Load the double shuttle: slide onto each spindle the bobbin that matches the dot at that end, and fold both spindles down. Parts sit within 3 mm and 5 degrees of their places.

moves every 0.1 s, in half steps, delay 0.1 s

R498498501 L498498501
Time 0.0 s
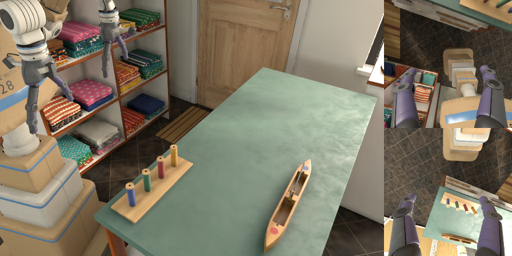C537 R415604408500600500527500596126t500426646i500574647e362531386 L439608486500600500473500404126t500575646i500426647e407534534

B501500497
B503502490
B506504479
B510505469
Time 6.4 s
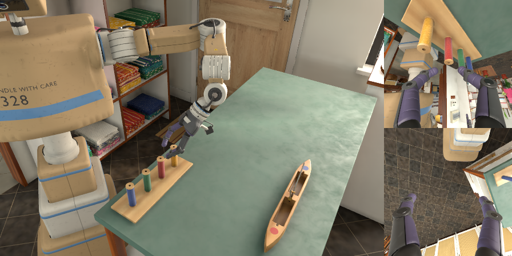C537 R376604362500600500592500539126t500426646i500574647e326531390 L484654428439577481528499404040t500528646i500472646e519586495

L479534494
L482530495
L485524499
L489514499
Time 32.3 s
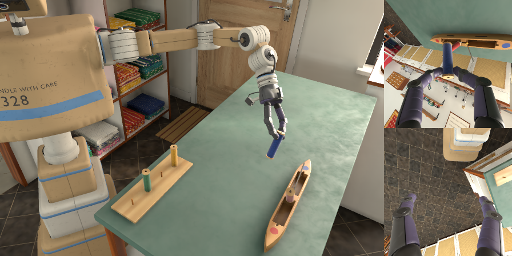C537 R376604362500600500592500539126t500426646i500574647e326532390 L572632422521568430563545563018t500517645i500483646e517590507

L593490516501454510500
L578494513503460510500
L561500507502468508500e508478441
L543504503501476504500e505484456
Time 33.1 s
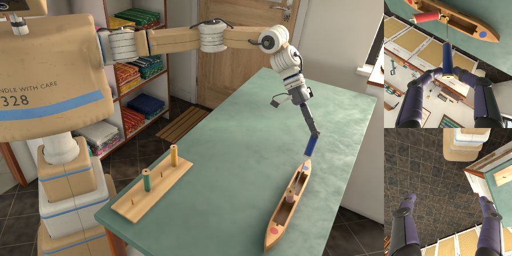C537 R376604362500600500592500539126t500426646i500574647e325531390 L594634424537572441533550580018t500517645i500483646e519585492

L496498499
hold
hold
hold
hold
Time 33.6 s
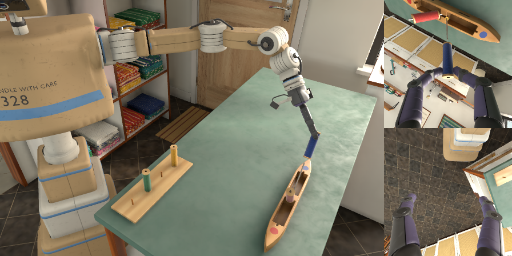C537 R376604362500600500592500539126t500426646i500574647e325531390 L594634424537571441533550580018t500517645i500483646e519585492

hold
L494496502
L492494502
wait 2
L496496501
hold
L496498501
L496500499
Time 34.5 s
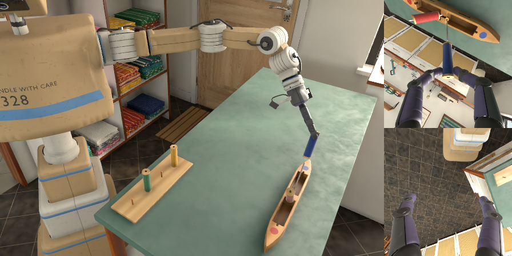C537 R376604362500600500592500539126t500426646i500574647e325531390 L594634424537571441533550580018t500517645i500483646e519585493

L492504496
L490510495502500499500
L490514495
L492512494
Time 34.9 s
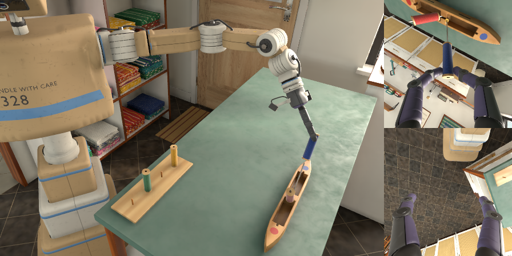C537 R376604362500600500592500539126t500426646i500574647e325531390 L593636423537572441533549581018t500517645i500483646e519586493

L492510494
L492506496
L493504498
hold
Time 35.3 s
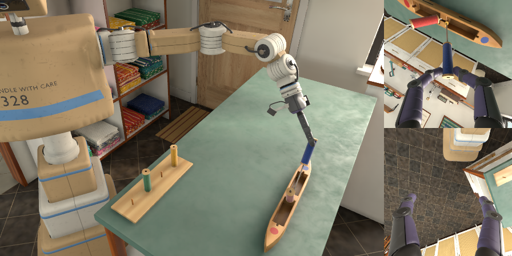C537 R376604362500600500592500539126t500426646i500574647e325531390 L592639422537572441533549581018t500517645i500483646e519587493

L496496501
hold
hold
L496500499
L492506496
